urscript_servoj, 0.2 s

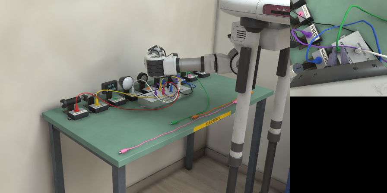R joints -44 83 94 92 -114 -68 64, 753 -144 74, -14 -56 -82, -97 25 -1, 12. Torso joints 669. Base. Camera -554 1283 732, 68 -63 -37, -67 -74 1
servoj([-0.7764, 1.4520, 1.6406, 1.6104, -1.9894, -1.1865, 1.1102])
rq_move(226)
set_torso([0.669])
set_base([0.000, 0.000, 0.0000])

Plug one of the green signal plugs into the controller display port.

servoj([-0.7747, 1.4481, 1.6454, 1.6083, -1.9849, -1.1854, 1.1110])
rq_move(254)
set_base([0.000, 0.000, 0.0001])
